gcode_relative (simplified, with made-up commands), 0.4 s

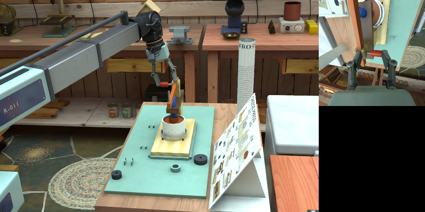R 826 -388 917, 0 -25 -97, 0 97 -25, 54. Base. Camera -651 -623 1487, 90 16 -41, 16 -99 -5

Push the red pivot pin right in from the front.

G91 G1 X0.0 Y-2.8 Z0.9 A-2.1 B0.1 C0.0 S42.4
